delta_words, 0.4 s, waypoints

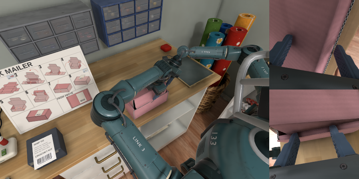R 141 610 615, -51 80 -33, -56 -1 83, 55. L 63 581 521, -18 95 27, 52 32 -79, 76. Base. Camera 706, -3 73 68, 100 4 0

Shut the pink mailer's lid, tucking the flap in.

R right 1 down 16 away 1 tipright 2 open 1 L right 7 down 25 near 10 tipnear 4 tipright 2 open 9 B500500500
